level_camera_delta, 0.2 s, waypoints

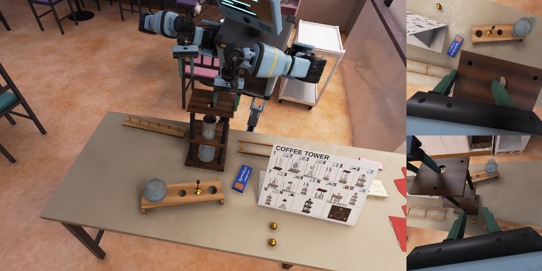R -46 597 906, 8 77 -64, -99 0 -12, 38. L 121 624 727, -4 98 -22, -99 0 15, 76. Base. Camera 993, 4 74 67, 100 -5 0

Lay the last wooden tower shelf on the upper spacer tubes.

R500500500 L499501497500500500490 B500500500
